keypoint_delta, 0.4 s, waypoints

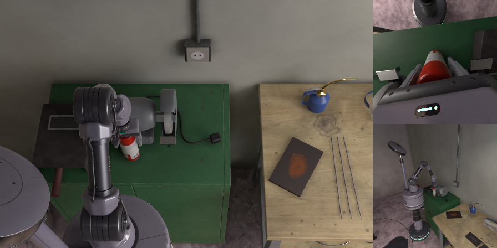R -282 1658 805, 0 100 -1, -100 0 -8, 78. Camera 1763, -3 88 47, 100 4 0

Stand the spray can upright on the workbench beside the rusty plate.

R499515499500499502500500502
